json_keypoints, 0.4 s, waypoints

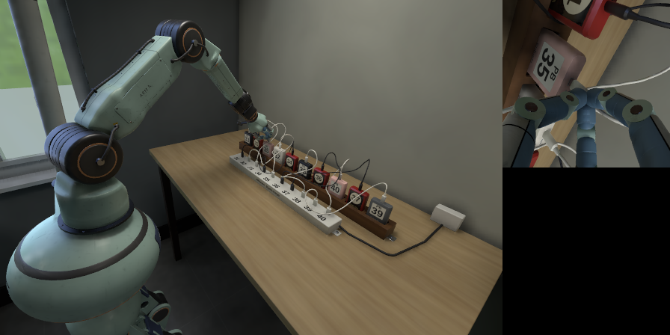R 706 203 145, 68 8 -73, 73 -7 68, 0, tips 0 -7 146, 5 4 148, -8 5 146. Base. Camera -3 -620 556, 53 70 -48, 81 -59 3
{"arm": {"points": [623.7, 193.8, 231.8, 698.5, 203.9, 137.9, 713.1, 202.6, 151.5], "thumb": [0.0, -7.2, 146.4], "index": [5.4, 4.3, 147.5], "middle": [-8.1, 4.7, 146.0]}, "base": [0.0, 0.0, 0.000]}

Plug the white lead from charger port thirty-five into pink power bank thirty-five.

{"arm": {"points": [621.6, 191.6, 217.1, 695.8, 201.6, 122.9, 710.5, 200.3, 136.4], "thumb": [0.0, -2.2, 143.6], "index": [-3.5, -2.0, 141.9], "middle": [-1.5, 0.5, 142.4]}, "base": [-0.1, 0.1, 0.000]}
